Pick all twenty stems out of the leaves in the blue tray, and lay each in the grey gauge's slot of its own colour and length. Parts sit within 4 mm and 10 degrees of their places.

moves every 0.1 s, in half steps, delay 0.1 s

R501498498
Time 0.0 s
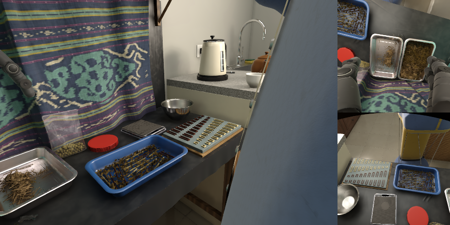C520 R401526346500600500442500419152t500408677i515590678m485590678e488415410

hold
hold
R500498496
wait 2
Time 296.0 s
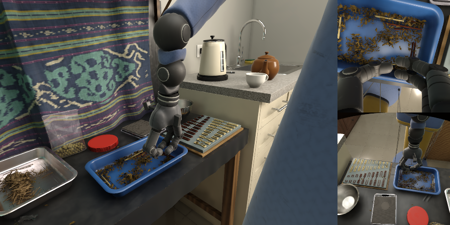C520 R492585386485598512563501578004t500486658i515512660m485512660e565439440

hold
hold
hold
hold
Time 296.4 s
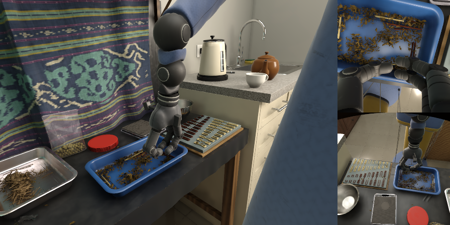C520 R492585386485598512563501578004t500486658i515512660m485512660e565439440

hold
hold
hold
hold
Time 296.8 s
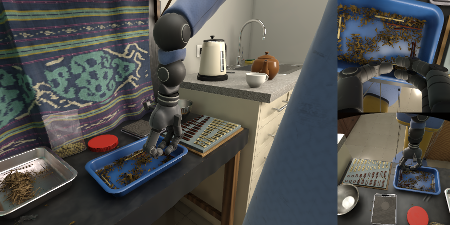C520 R492585386485598512563501578004t500486658i515512660m485512660e565439440

hold
hold
hold
hold
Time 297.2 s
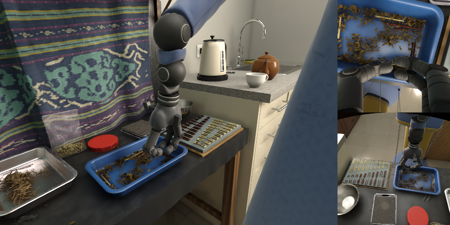C520 R492585386485598512563501578004t500486658i515512660m485512660e565439440

hold
hold
hold
hold
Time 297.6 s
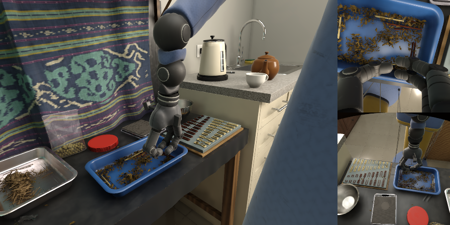C520 R492585386485598512563501578004t500486658i515512660m485512660e565439440

hold
hold
hold
hold
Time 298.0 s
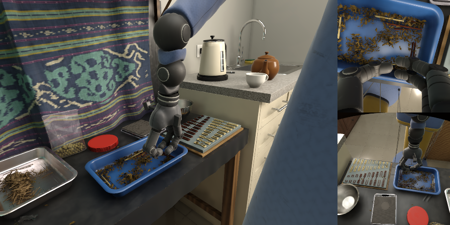C520 R492585386485598512563501578004t500486658i515512660m485512660e565439440

hold
hold
hold
hold
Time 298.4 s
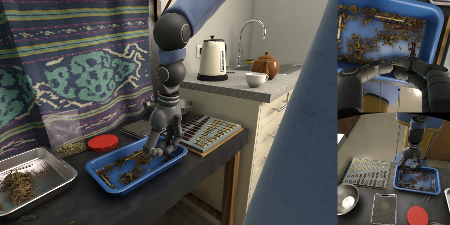C520 R492585386485598512563501578004t500486658i515512660m485512660e565439440

hold
hold
hold
hold
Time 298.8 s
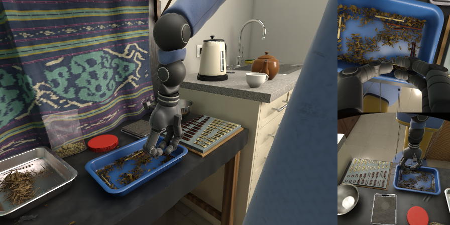C520 R492585386485598512563501578004t500486658i515512660m485512660e565439440

hold
hold
hold
R498510496
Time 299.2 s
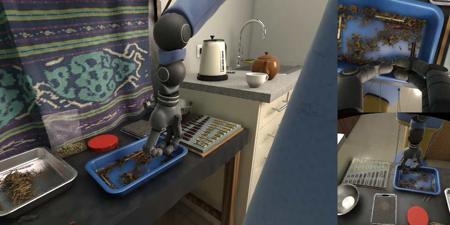C520 R492585386485598512563501578004t500486658i515512660m485512660e565439440

R498522496500500497500
R498536496
R497542498
R498536496
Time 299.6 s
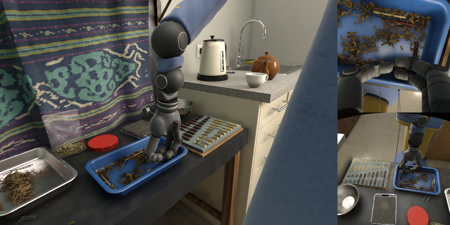C520 R492591385486598511563500578004t500486658i515512660m485512660e562443441

R498522496
R500510497
R500506497
R498504499
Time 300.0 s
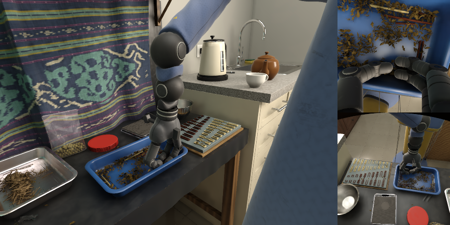C520 R491596385486598511563500578004t500486658i515512660m485512660e560448442

hold
R492500501
R483500502
R473500505m500501501
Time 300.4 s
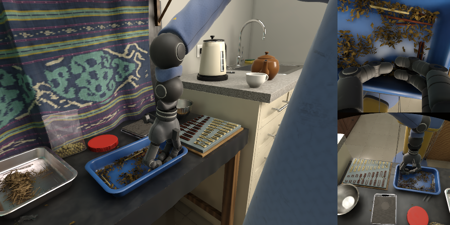C520 R491596385486598511563500578004t500486658i515512660m485512659e560448442

R467500507
R463500509m500502502
R463500509
R461500510
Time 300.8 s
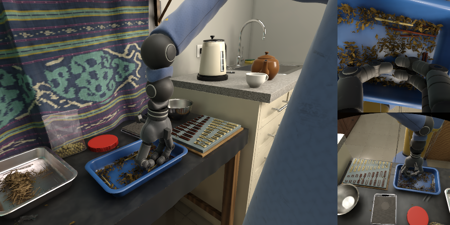C520 R484596387486598511563500578003t500486658i515512660m485512659e557449441

R463500509
R469500507
R479500504m500503503
R494500498
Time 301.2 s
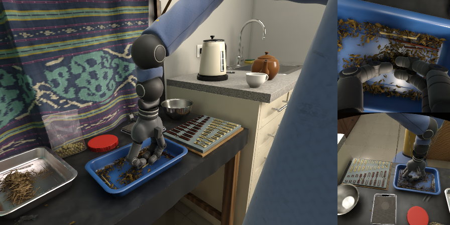C520 R477596389486598511563500578003t500486658i515512660m485512659e554450440

R507500491
R511500489
R507498491m500503503
R502484494t500499501m500502502e504488498
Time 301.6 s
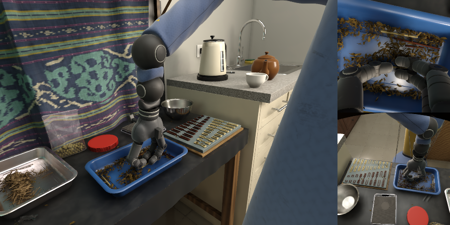C520 R478596388486598511563500578004t500486658i515512660m485513661e554450439

R500472497500504500500e507478495
R498466496498526499500m500499499
R498468493495552496500m500498498
R496478492494572495500
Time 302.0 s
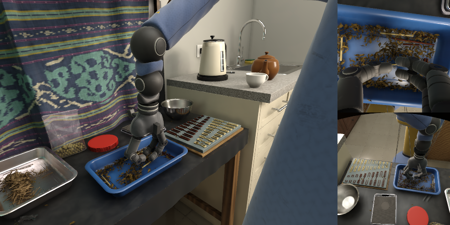C520 R478592388487598512568500573005t500486659i515512660m485515662e555446438

R495486491492582494500
R495492491491588495500e488522503
R495492491491590498500e495522506
R496490492490590500500e506528512
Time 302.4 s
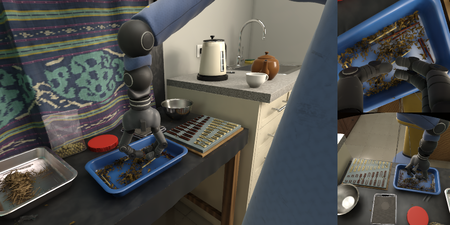C520 R478589386498600509599501516005t500486659i515512660m485513661e552449438

R496490492490588500500e515532520
R498492493492580501500e520530520
R498492493493570502500
R498494493495552503500
